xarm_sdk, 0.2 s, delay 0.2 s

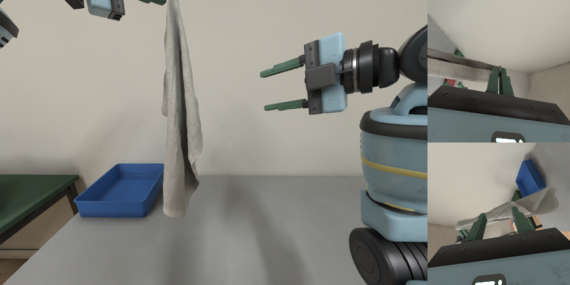R 555 -114 545, 65 72 -24, -16 -18 -97, 56. L 611 109 724, 64 -77 -3, 1 -2 100, 5. Base. Head 0 20. Camera 203 0 561, 94 0 -34, 0 -100 0
right.set_servo_cartesian([554.6, -114.1, 545.0, -103.9, -0.2, -42.2])
right.set_gripper_position(430)
left.set_servo_cartesian([610.7, 109.0, 724.1, 91.5, -0.4, 40.0])
left.set_gripper_position(36)
base.move(0.0, 0.0, 0.0)
head.move(0.0, 20.1)

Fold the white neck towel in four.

right.set_servo_cartesian([554.6, -114.2, 545.0, -103.9, -0.2, -42.2])
left.set_servo_cartesian([610.7, 109.0, 724.2, 91.6, -0.4, 40.0])
left.set_gripper_position(0)
base.move(0.0, 0.2, 0.0)
